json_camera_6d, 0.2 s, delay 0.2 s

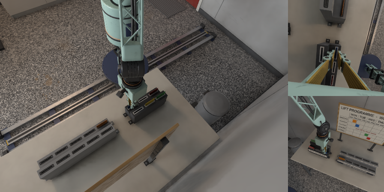R -65 42 951, -6 46 89, -59 -74 33, 13. Base. Camera 971, 6 -45 -89
{"arm": {"position": [-0.065, 0.042, 0.951], "rotation": [-0.806, 0.501, -0.316, -0.589, -0.736, 0.335], "gripper": 0.013}, "base": [0.000, 0.000, 0.000]}

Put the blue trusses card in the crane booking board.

{"arm": {"position": [-0.065, 0.042, 0.951], "rotation": [-0.806, 0.501, -0.315, -0.589, -0.736, 0.334], "gripper": 0.001}, "base": [0.000, 0.000, 0.000]}
